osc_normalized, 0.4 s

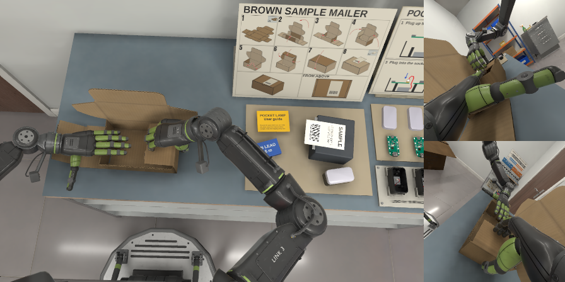R 439 -97 87, 1 14 -99, 5 99 14, 73, tips 15 3 124, 21 91 125, 4 91 125, -12 92 122, -27 91 108. L 431 100 8, -1 -52 -85, -4 85 -52, 96, tips 122 0 36, 26 -146 94, 5 -153 102, -17 -144 97, -37 -124 85. Base. Camera 163 -228 1014, 31 1 -95, 2 -100 0

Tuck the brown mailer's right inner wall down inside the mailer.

[-0.001, 0.006, -0.020, 0.000, 0.000, 0.000, -0.52, 0.000, 0.000, 0.000, 0.000, -0.009, 0.001, 0.000, 0.000, 0.000, 0.000, 0.000, 0.000, 0.000, 0.000, 0.000, 0.000, 0.000, 0.000, 0.000, 0.000, 0.000, -1.00, 0.000, 0.000, 0.000, 0.000, 0.000, -0.001, 0.000, 0.000, 0.000, 0.000, 0.000, 0.000, 0.000, 0.000, 0.000, 0.000, 0.000, 0.000]
